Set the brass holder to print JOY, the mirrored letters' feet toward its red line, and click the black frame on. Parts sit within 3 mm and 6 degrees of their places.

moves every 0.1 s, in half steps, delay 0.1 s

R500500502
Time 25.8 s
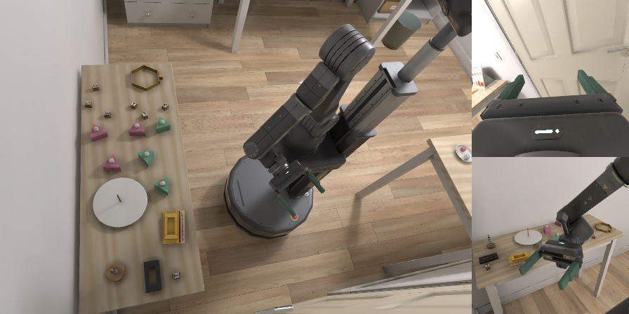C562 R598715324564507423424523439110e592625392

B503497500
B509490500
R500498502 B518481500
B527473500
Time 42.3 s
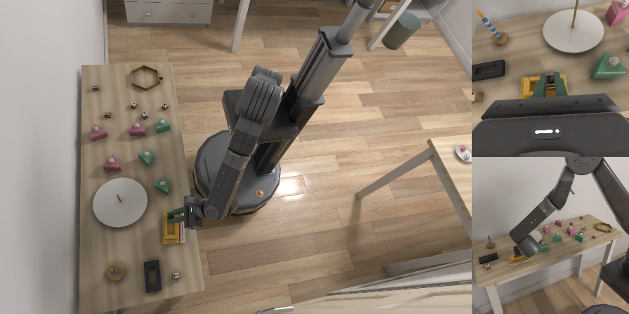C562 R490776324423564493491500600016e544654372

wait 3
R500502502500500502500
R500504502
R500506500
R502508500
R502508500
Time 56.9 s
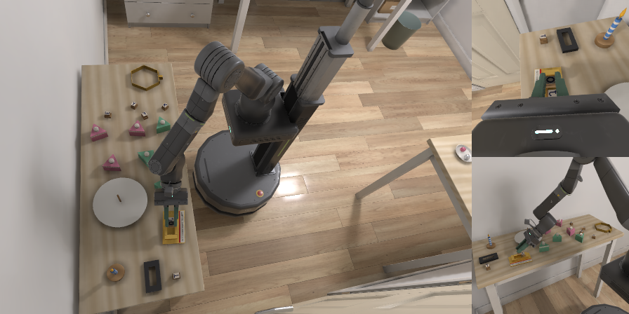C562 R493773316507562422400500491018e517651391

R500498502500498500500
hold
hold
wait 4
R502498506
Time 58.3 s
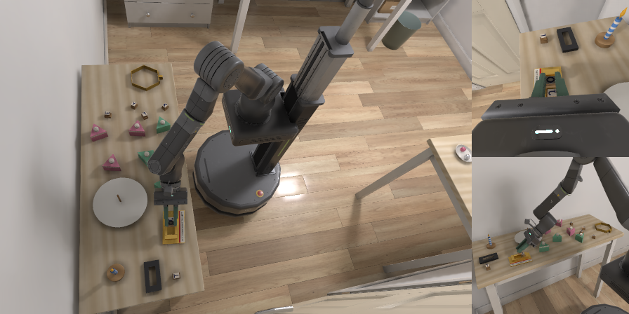C562 R492773317507562422400500490018e517651392

R502508504498502500500
R502508502
R502508502
R502508502
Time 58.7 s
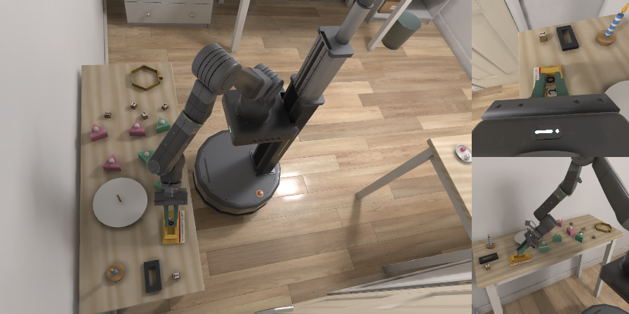C562 R492775317507562422400500491018e516652391

R502506502
R502506502
R502508504
R502508504
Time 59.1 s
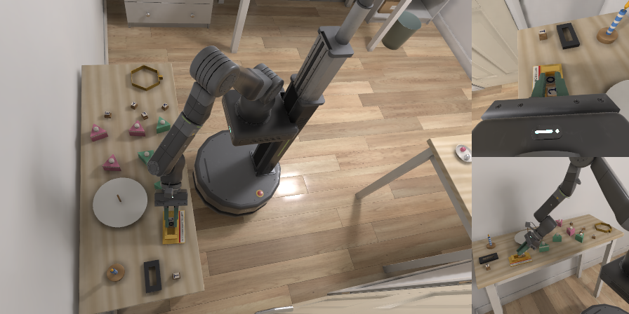C562 R493777317507562422400500491018e515654390

R500508502
R500512504
R502498502500500500500
hold
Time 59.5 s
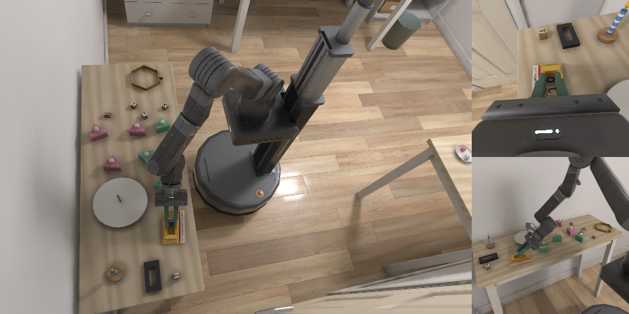C562 R493778317507561421400500491018e514655390

hold
hold
hold
R500498502
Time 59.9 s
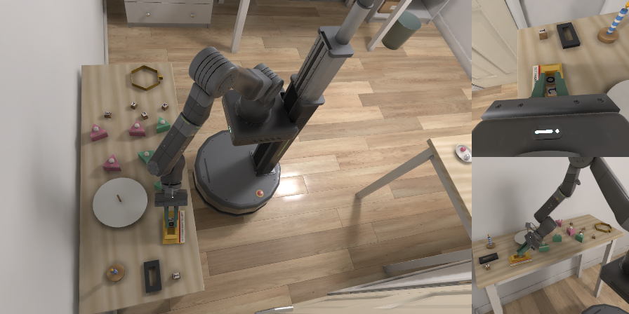C562 R493778317507561421400500491018e514654390

hold
R502494502502500500500
R502490502
R500488502
R500490500
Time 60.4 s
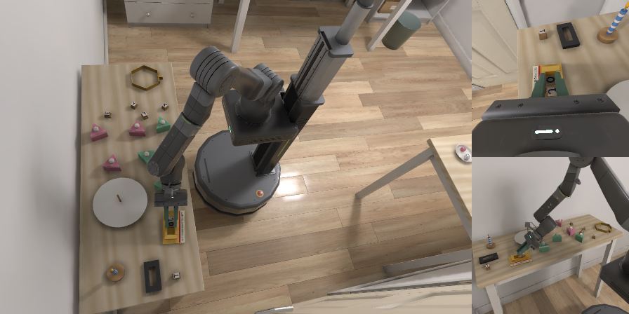C562 R493777317507562422400500491018e515653390

hold
hold
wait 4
R502500502
R502504502
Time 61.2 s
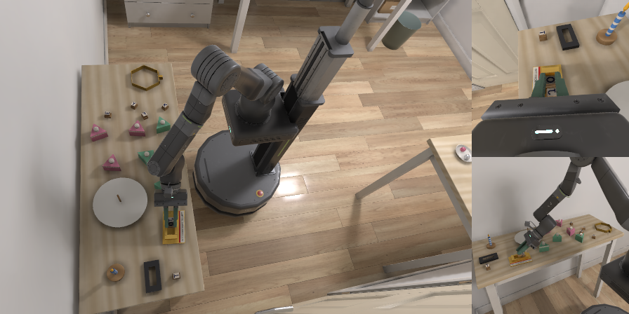C562 R492776316507562422400500491018e515653390

R502508502
R502508502
R502508502
R502508504
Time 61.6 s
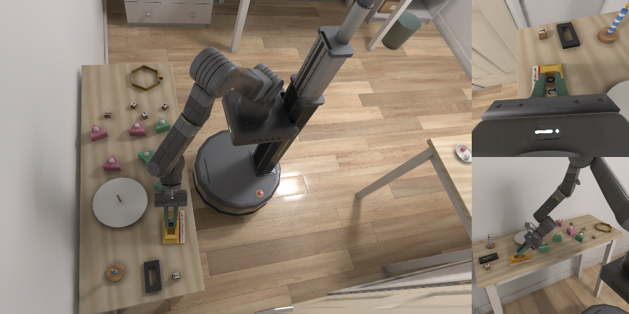C562 R492778316507562422400500491018e514654389

R502508504
R502508502
R502506502
hold
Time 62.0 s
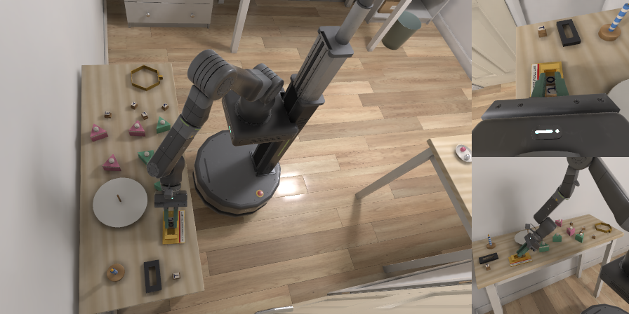C562 R492780316507562422400500491018e513656389

hold
hold
R502498502500498500516
hold
hold
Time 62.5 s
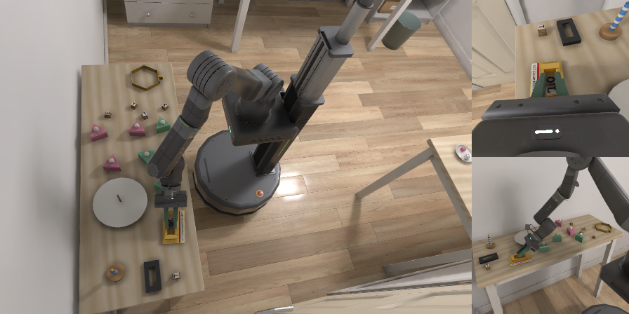C562 R492780316508562422400500490018e513656388

hold
hold
hold
R500494502
R500486504500502500500
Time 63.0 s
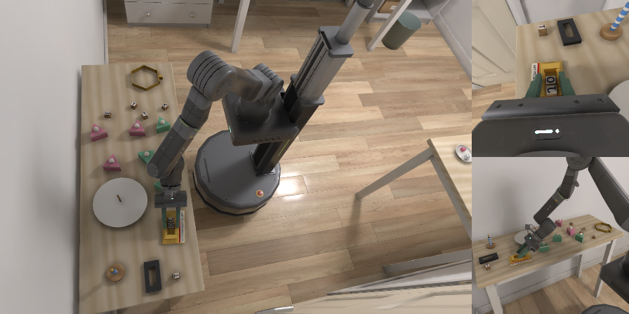C562 R493780316508562422400500490034e513656389

R497470514502504500509
R492446529502508500500
R484436549504514498500
R476444568506524496500
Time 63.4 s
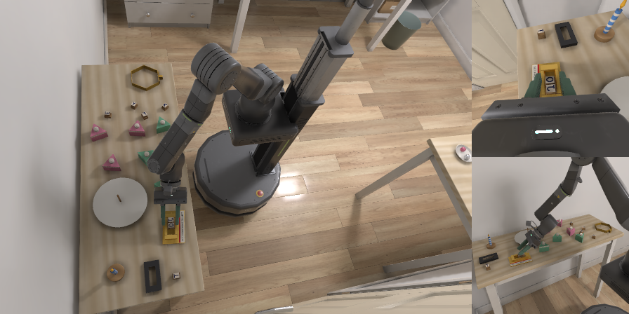C562 R491772321504563423400500495043e518647396

R472456576508530497500
R472466578510534497500
R472476576510534497500
R472482576508534497500
